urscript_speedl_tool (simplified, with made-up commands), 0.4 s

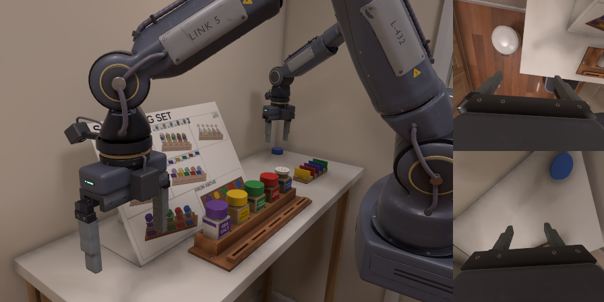R 197 325 1238, 0 100 0, 90 0 44, 66. L -126 269 429, 0 100 0, 54 0 84, 110. Base. Camera 427, 1 29 96, 100 -3 0

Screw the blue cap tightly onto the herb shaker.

right: speedl(in_tool([0.182, 0.144, 0.034, -0.01, 0.00, -0.97]), a=5)
right: rq_move(103)
left: speedl(in_tool([0.000, 0.000, 0.000, 0.00, 0.00, 0.00]), a=5)
left: rq_move(0)
set_base([0.000, 0.000, 0.000])
